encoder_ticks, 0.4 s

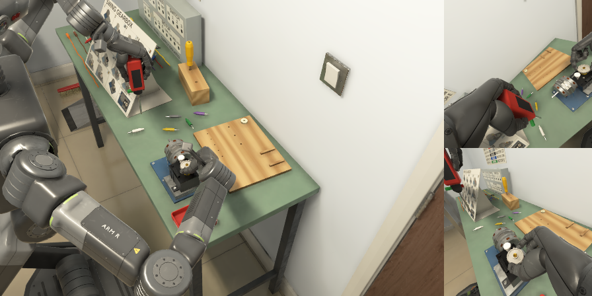R joints 57 61 -68 107 111 -45 4, 404 -132 107, -39 54 -74, 81 58 0, 17, tips 16 24 125, 15 69 125, 7 45 63, -10 43 56, -22 42 51. L joints 116 47 -88 136 79 -85 80, 364 117 285, 0 0 -100, -99 17 0, 36, tips 15 -20 124, 22 -70 125, 5 -71 125, -13 -68 121, -27 -67 109. Torso joints 287. Base. Camera 84 -839 992, 36 59 -72, 86 -50 3
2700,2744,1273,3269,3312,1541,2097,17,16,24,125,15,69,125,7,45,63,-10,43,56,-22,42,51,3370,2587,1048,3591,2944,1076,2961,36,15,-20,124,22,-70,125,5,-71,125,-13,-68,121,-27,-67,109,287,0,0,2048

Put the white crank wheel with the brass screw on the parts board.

2742,2727,1276,3177,3351,1510,2077,2,21,65,108,22,31,108,7,44,64,-10,43,56,-22,42,51,3373,2586,1050,3589,2949,1074,2959,21,17,-59,110,20,-48,118,4,-58,122,-12,-63,120,-27,-67,109,286,0,0,2048
